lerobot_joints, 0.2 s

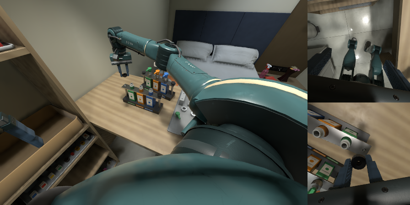R joints 90 31 -78 42 -98 97 -138, 623 -337 220, 0 1 -100, 52 85 1, 29. L joints 155 26 -132 120 -39 67 -119, 334 112 331, 0 0 -100, 0 -100 0, 110. Torso joints 415. Base. Head -45 45. Camera 87 -57 546, 50 -50 -71, -71 -71 0
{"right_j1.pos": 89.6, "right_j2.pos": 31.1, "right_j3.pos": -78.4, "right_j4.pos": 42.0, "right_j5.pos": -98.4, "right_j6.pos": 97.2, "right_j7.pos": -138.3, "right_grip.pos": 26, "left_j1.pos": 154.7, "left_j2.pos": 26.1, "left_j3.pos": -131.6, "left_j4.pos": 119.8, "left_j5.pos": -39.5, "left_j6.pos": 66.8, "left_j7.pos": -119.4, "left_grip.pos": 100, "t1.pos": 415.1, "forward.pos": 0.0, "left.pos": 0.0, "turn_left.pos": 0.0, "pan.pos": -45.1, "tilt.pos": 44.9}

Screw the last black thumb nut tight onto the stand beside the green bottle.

{"right_j1.pos": 88.3, "right_j2.pos": 28.3, "right_j3.pos": -78.8, "right_j4.pos": 38.1, "right_j5.pos": -98.9, "right_j6.pos": 94.7, "right_j7.pos": -142.1, "right_grip.pos": 22, "left_j1.pos": 154.7, "left_j2.pos": 26.0, "left_j3.pos": -131.5, "left_j4.pos": 119.8, "left_j5.pos": -39.4, "left_j6.pos": 66.8, "left_j7.pos": -119.3, "left_grip.pos": 100, "t1.pos": 415.1, "forward.pos": 0.1, "left.pos": -0.1, "turn_left.pos": 0.0, "pan.pos": -44.9, "tilt.pos": 44.9}
